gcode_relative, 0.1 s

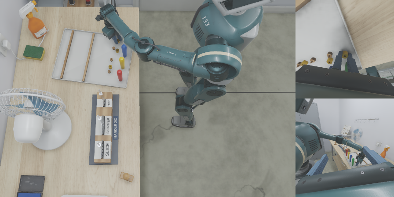R 275 -286 1283, 27 96 -7, 93 -25 27, 110. L 520 -12 920, -19 13 -97, -56 -83 0, 17. Base. Camera 267 732 2235, 3 -32 -95, -99 -17 3

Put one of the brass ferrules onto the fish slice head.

T2 G91 G1 X0.0 Y0.0 Z11.9 A0.4 B-0.3 C-0.5 S0.2
